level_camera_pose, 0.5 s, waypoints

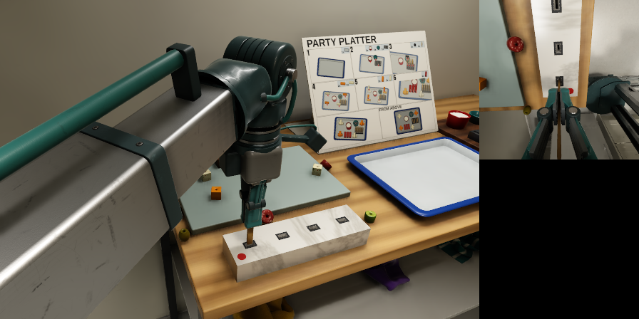R 27 344 404, 0 100 0, 36 0 -93, 2. Base. Camera 442, 1 52 86, 100 -3 0
R507586351500600500536500407002 B500500500

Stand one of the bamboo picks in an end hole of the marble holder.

R507593351500600500536500407015
